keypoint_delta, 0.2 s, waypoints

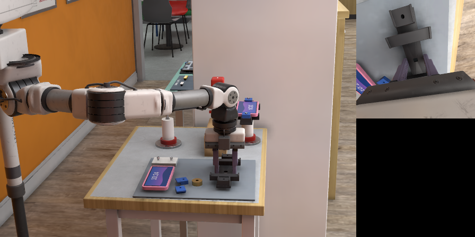R 116 638 1503, 1 100 0, 99 -1 -14, 40. Base. Camera 665, -1 30 95, 100 3 0

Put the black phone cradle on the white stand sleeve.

R485460513510499499490500501 B500500500
